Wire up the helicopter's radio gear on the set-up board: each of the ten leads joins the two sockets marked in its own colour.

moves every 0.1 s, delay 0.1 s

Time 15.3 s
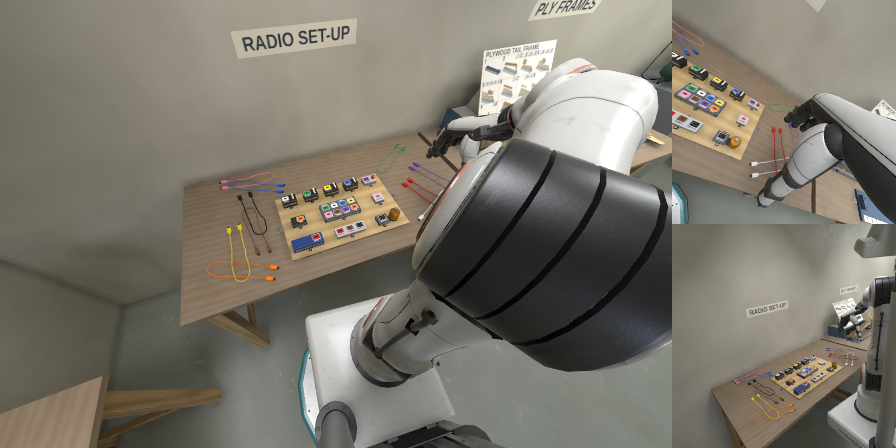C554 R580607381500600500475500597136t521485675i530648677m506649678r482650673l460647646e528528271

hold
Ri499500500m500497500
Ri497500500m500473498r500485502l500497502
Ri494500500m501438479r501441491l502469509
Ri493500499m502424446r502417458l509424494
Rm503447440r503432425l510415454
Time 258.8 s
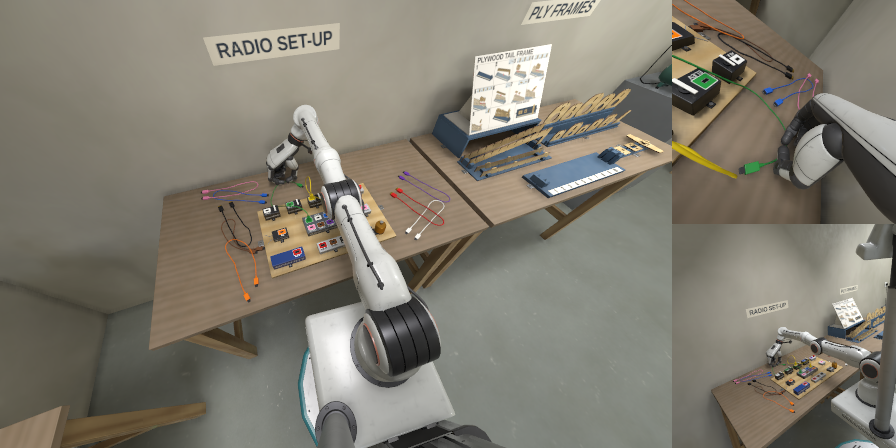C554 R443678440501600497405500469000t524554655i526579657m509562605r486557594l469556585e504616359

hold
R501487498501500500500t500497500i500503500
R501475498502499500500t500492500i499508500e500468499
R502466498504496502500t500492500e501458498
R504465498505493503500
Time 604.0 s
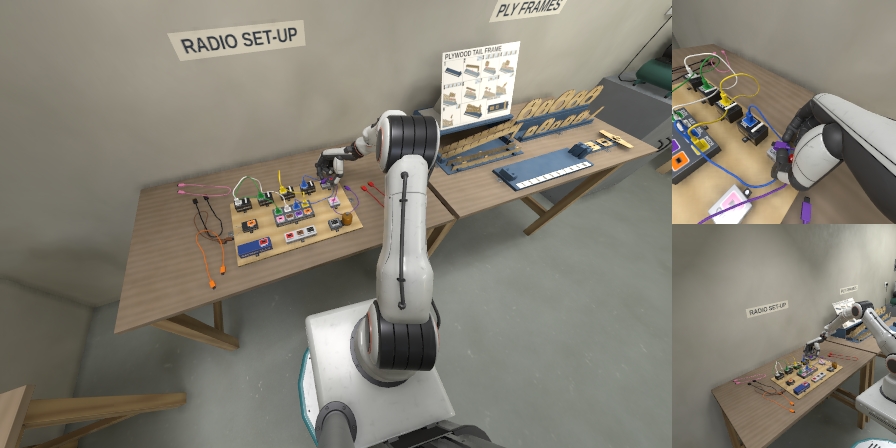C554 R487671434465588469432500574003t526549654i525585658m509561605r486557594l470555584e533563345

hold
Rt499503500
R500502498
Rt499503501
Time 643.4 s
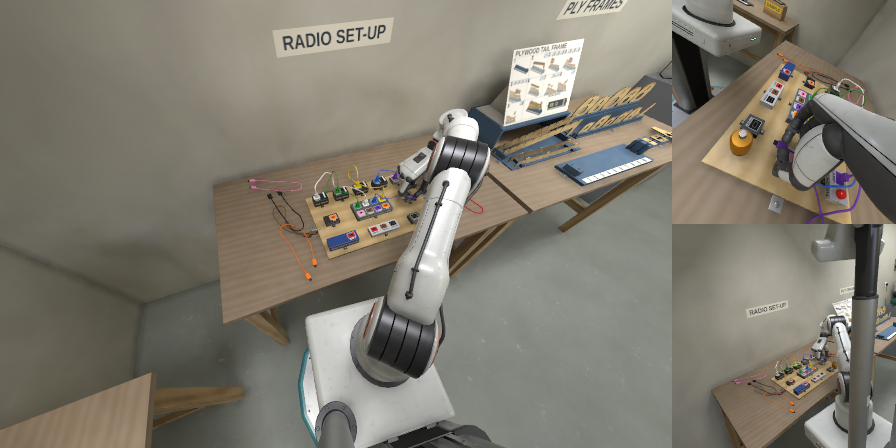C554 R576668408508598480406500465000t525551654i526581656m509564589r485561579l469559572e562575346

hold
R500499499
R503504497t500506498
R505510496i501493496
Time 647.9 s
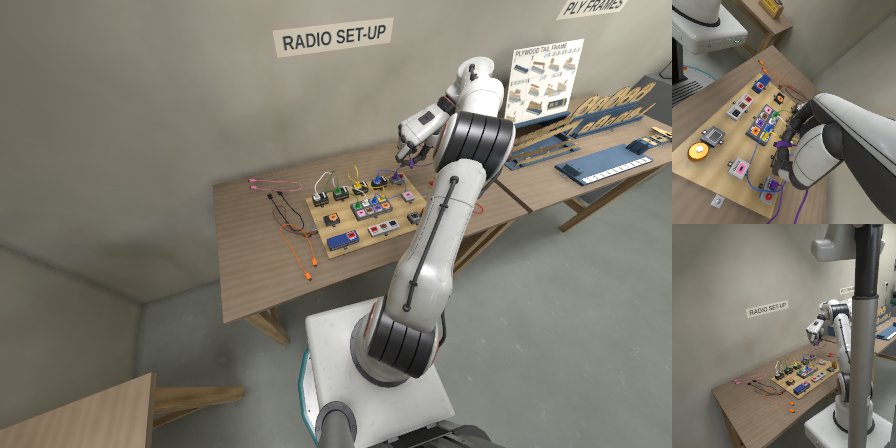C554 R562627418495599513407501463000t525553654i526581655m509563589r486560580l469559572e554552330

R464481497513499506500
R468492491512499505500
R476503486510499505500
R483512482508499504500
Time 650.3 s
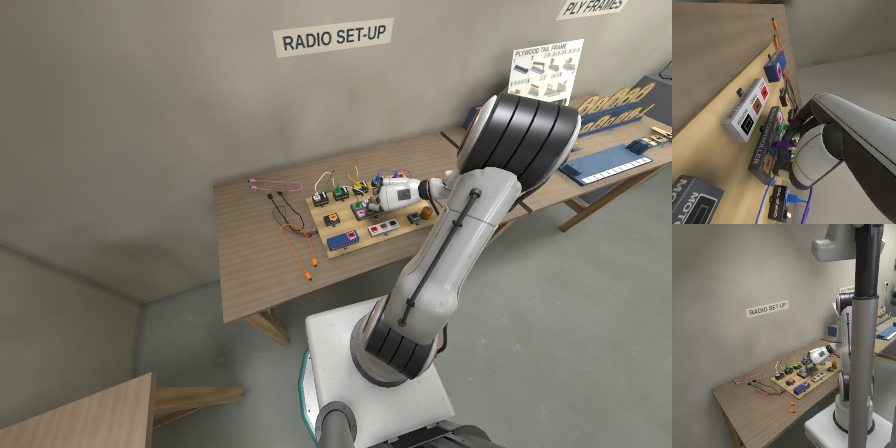C554 R540666401471574561406489468000t525553654i526581655m509563589r486560580l469559572e555542316

hold
hold
R499501499503503499500
R499501498505506499500
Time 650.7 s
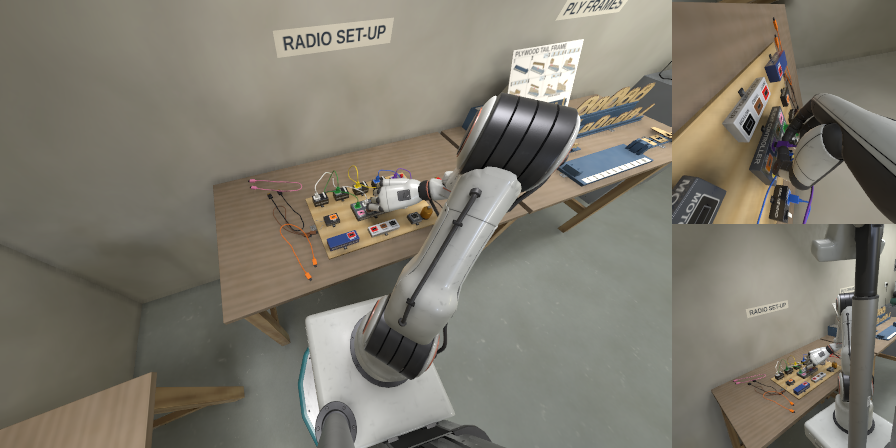C554 R540666401471574561406489469000t525553654i526581655m509563589r486560580l469559572e555542315

R499501498501505498500
R499501500497502499500
R500502500499498502500
R502502499502493505500
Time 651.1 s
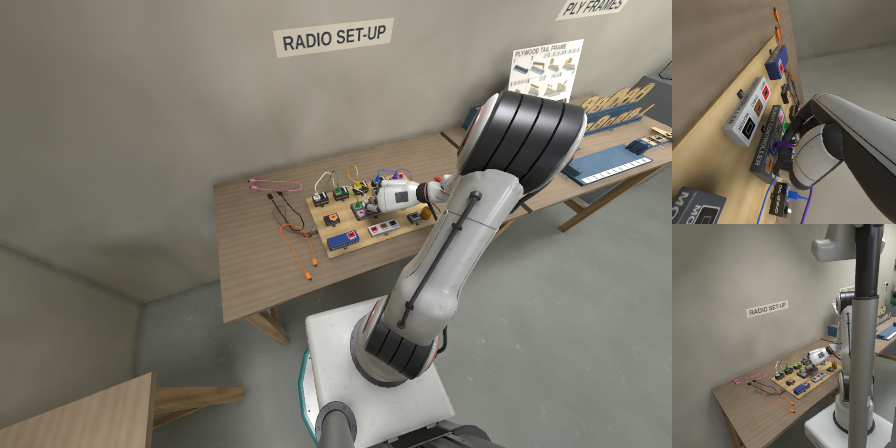C554 R540666401476573563404491474000t524553654i526581655m509563589r486560580l469559572e554541314

R501502499504491503500
R500503499505492499500
R499502499503496495500
R498503500500500494500
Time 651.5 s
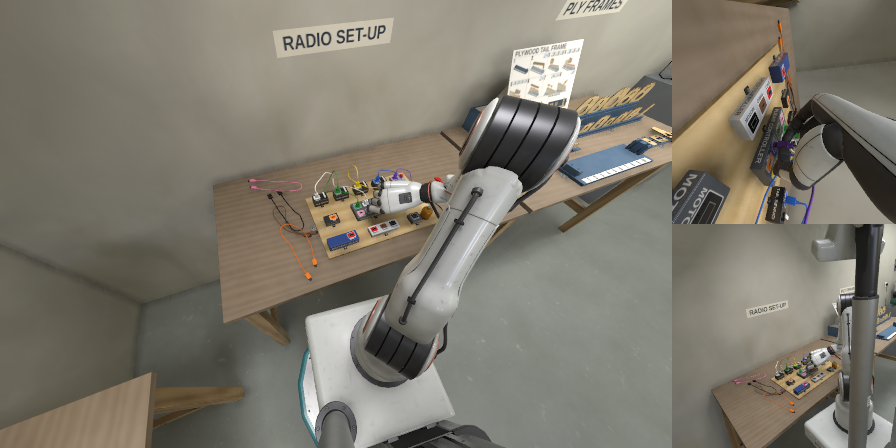C554 R540666400467569564408490463000t524553654i526581655m509563589r486560580l469559572e557543317

R499503501498504498500
R500504501497507502500
R501505500
R500505500500500501500
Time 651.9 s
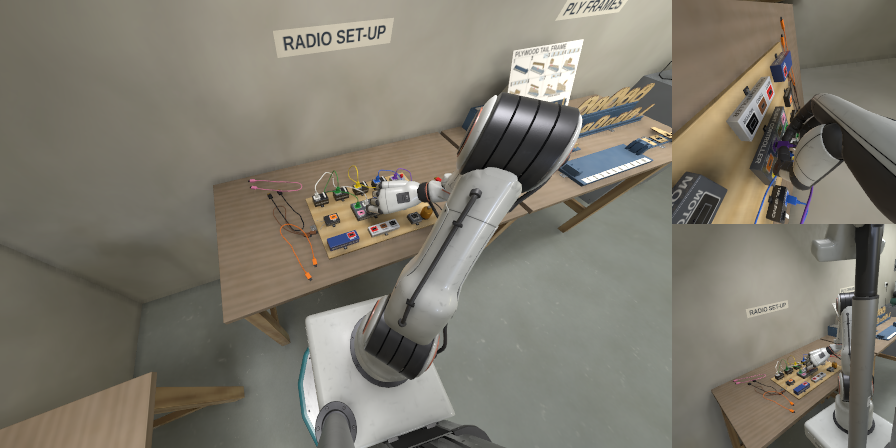C554 R540667401473572564405492469000t524553653i526581655m509563589r486560580l469559572e555542315

R500505500
hold
hold
R500504500501502500500t505522489r499501499
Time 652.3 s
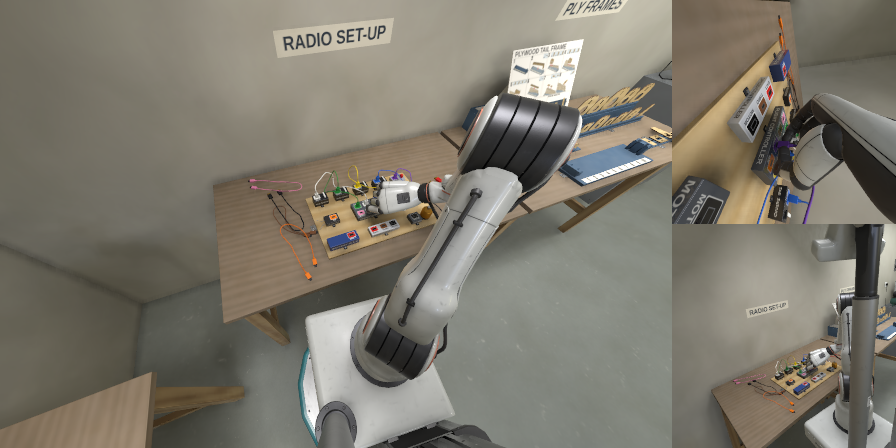C554 R541667400472572564406491468000t523553653i526582655m509563589r486560580l469559572e555542316

R500504500501503500500
R500504500500499500500
R500505501500495500500
R500506501500499500500
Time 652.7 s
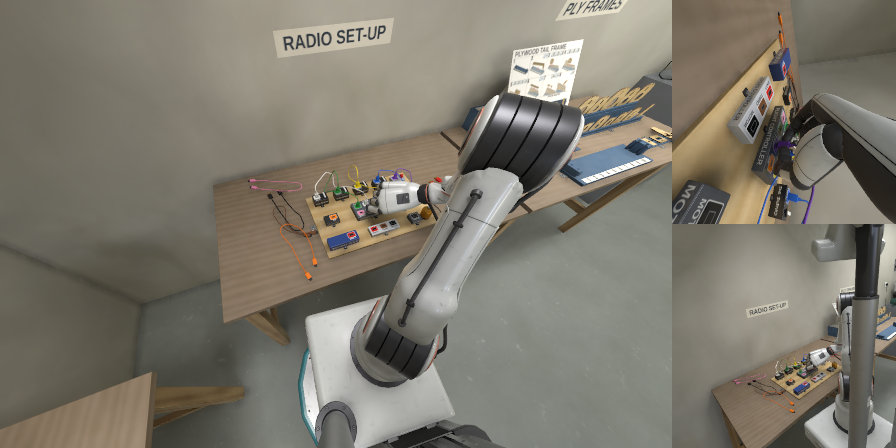C554 R541667400473571564405491469000t524553653i526582655m509563589r485561579l469559572e555542316

R500506500500504500500
R500505500500502500500
R500504500500497500500
R500505500
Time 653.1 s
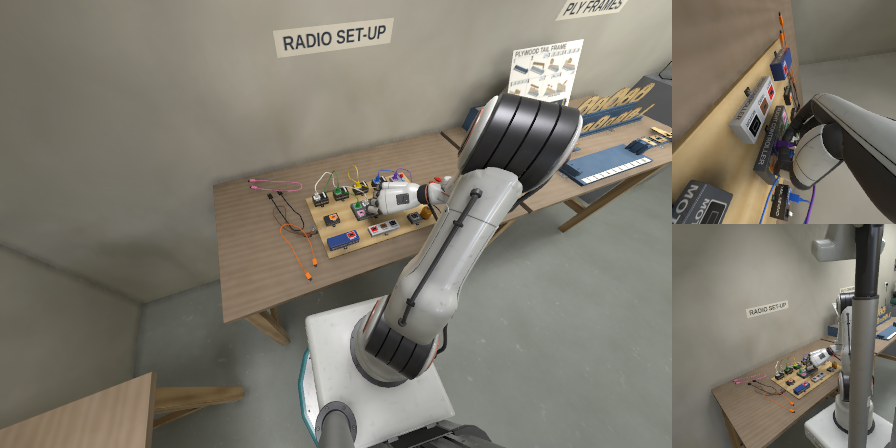C554 R541668401472572564405491469000t524553653i526582655m509563589r485561579l469559572e556542317

R500505500501500500500
hold
hold
hold
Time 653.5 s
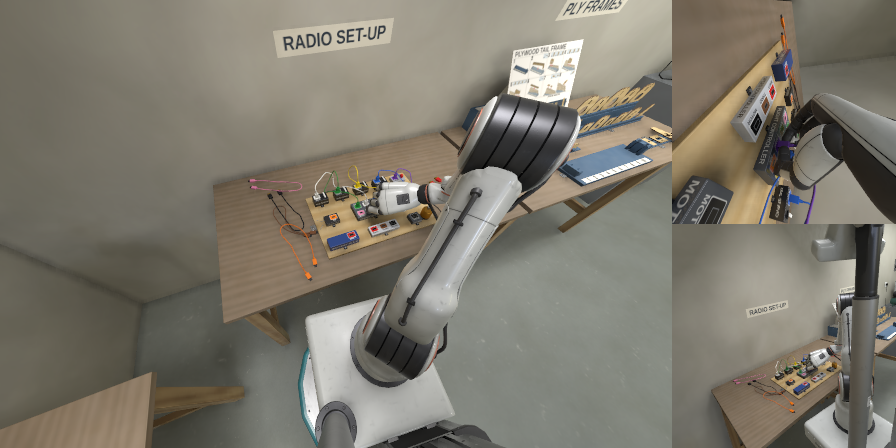C554 R541668401472571564406492468000t523554653i526582655m509563589r485561579l469559572e556542317

R500505500
R501506500
R501507500
R500507500
R500507500
R500506500
R500503500
R499500500
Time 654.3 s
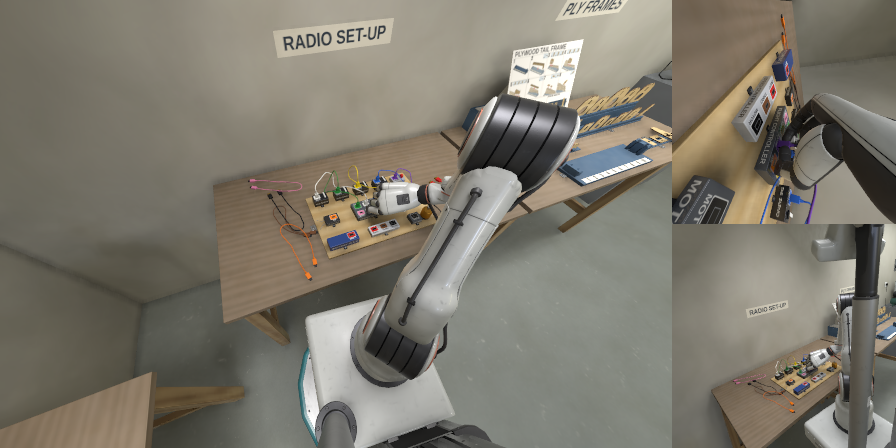C554 R541668401472571564406492468000t523554653i526582655m509563589r485561579l469559572e556543317

R499499499
R500500499
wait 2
R500499500t503517491i503482491m500501499
R500498500t502513494i502486494r500501499l500501500
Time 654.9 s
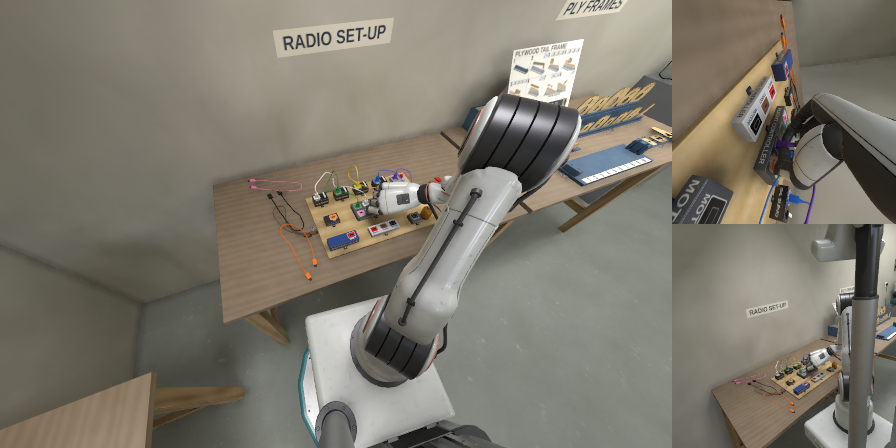C554 R541668400472571564406492468000t524554654i526582655m509564589r485561579l469559572e556542316

Rt502509496i502490496
Rt502507497i502492497
R500497499t501506497i501493497
R500497499t501505497i501494497l501499500
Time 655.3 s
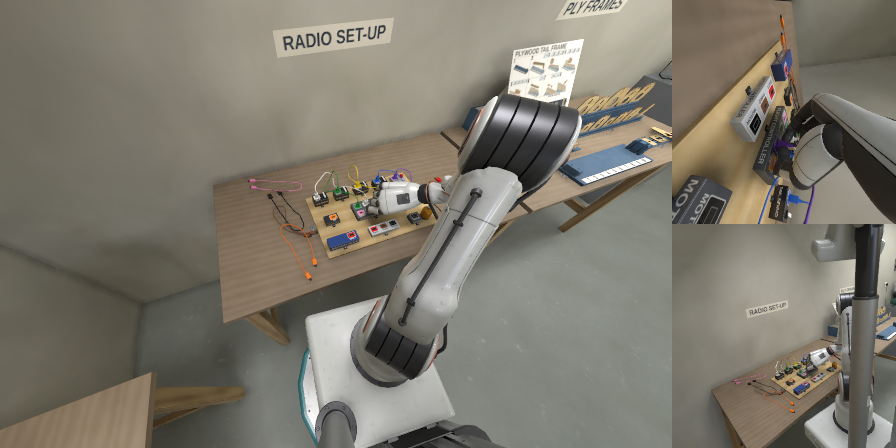C554 R541667400472571564406492468000t524553654i526583657m509564589r485562579l468560572e555542316

R500497500t500505498
Rt500504498i501495498
hold
R500498499i501496498
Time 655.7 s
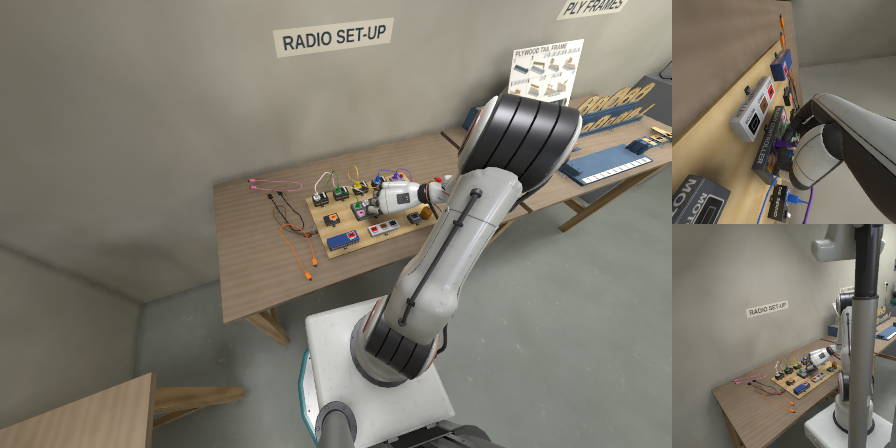C554 R540667400472571565406492468000t524552655i526583657m509564589r486561579l468559572e555542316

Rt499503498i500497498r500500501
Rt500501499i500499499r500499500
Rt500499500i500501500r500500499
Rt500499500i500501500r500500499
Rt500498500i500502500
Rt500497500i500502500
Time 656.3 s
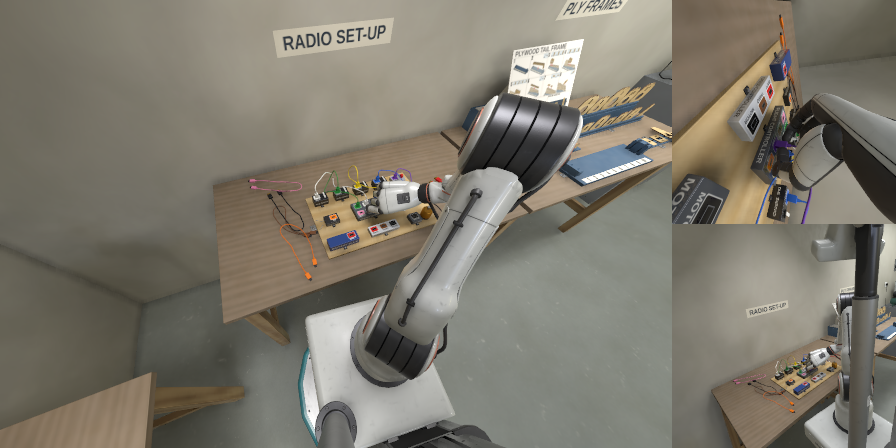C554 R541667401472571565406492468003t524551655i526585657m509564589r486561579l469559572e555542316

Rt500496500i500504500
Ri500502500m500499504r500499502l500499502
Rt500498500i499501500m500499508r500498505l500498504
Rm500499508r500497510l501497509
